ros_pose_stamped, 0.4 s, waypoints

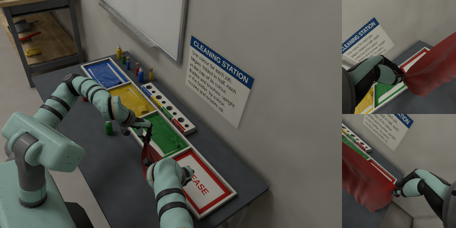R 470 -151 292, 1 14 -99, 100 -1 1, 0, tips 13 38 105, 18 44 106, 3 37 104. L 473 61 293, 0 -21 -98, -100 1 0, 0, tips 13 -40 103, 18 -44 106, 3 -37 103. Base. Camera 108 -506 1066, 47 56 -68, 80 -59 7
right_pose: {position: {x: 0.4697, y: -0.1512, z: 0.2922}, orientation: {x: -0.709, y: -0.702, z: -0.055, w: 0.047}}
right_gripper: {position: 0.0000}
right_thumb: {thumb_x: 0.0133, thumb_y: 0.0384, thumb_z: 0.1046}
right_index: {index_x: 0.0183, index_y: 0.0435, index_z: 0.1059}
right_middle: {middle_x: 0.0035, middle_y: 0.0365, middle_z: 0.1039}
left_pose: {position: {x: 0.4727, y: 0.0615, z: 0.2930}, orientation: {x: 0.699, y: -0.707, z: 0.074, w: 0.074}}
left_gripper: {position: 0.0000}
left_thumb: {thumb_x: 0.0133, thumb_y: -0.0402, thumb_z: 0.1026}
left_index: {index_x: 0.0184, index_y: -0.0444, index_z: 0.1058}
left_middle: {middle_x: 0.0034, middle_y: -0.0375, middle_z: 0.1026}
base: {forward: 0.0000, left: 0.0000, turn_left: 0.000}

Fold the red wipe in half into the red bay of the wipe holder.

right_pose: {position: {x: 0.4697, y: -0.1520, z: 0.2921}, orientation: {x: -0.709, y: -0.701, z: -0.055, w: 0.047}}
right_gripper: {position: 0.0008}
right_thumb: {thumb_x: 0.0185, thumb_y: 0.0757, thumb_z: 0.0793}
right_index: {index_x: 0.0146, index_y: 0.0155, index_z: 0.0889}
right_middle: {middle_x: 0.0051, middle_y: 0.0260, middle_z: 0.0967}
left_pose: {position: {x: 0.4728, y: 0.0609, z: 0.2931}, orientation: {x: 0.700, y: -0.707, z: 0.074, w: 0.070}}
left_thumb: {thumb_x: 0.0181, thumb_y: -0.0707, thumb_z: 0.0819}
left_index: {index_x: 0.0149, index_y: -0.0184, index_z: 0.0911}
left_middle: {middle_x: 0.0046, middle_y: -0.0308, middle_z: 0.0984}
base: {forward: 0.0001, left: -0.0006, turn_left: 0.000}
